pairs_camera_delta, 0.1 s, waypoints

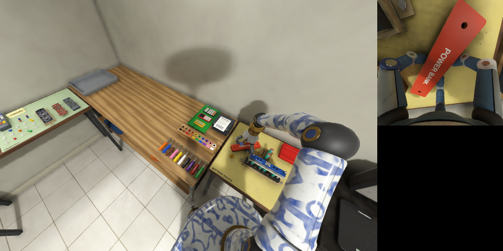R 364 132 821, 0 64 77, -14 -76 63, 47, tips 0 -36 138, 25 15 136, -26 15 136. Base. Camera 1504, 0 -63 -77

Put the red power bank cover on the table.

position x=+0 y=+0 z=+0 rotation rx=+0.1 ry=+0.1 rz=+0.0 grip=-14 thumb thumb_x=+0 thumb_y=+8 thumb_z=-4 index index_x=+0 index_y=-4 index_z=-1 middle middle_x=+1 middle_y=-4 middle_z=-1 | base forward=+0 left=+1 turn_left=+0.0
